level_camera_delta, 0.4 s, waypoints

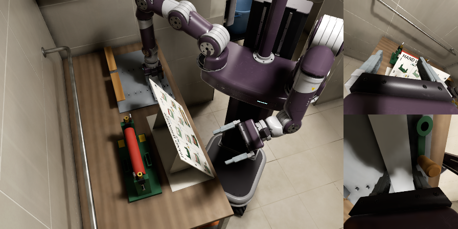R -132 1143 1095, 1 100 0, 95 -1 30, 57. L 143 826 487, -92 32 -22, -32 -34 88, 94. Base. Camera 1170, -2 80 60, 100 3 0

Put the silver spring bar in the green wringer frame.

R500489500500500500489 L500500500500500500500 B500500500
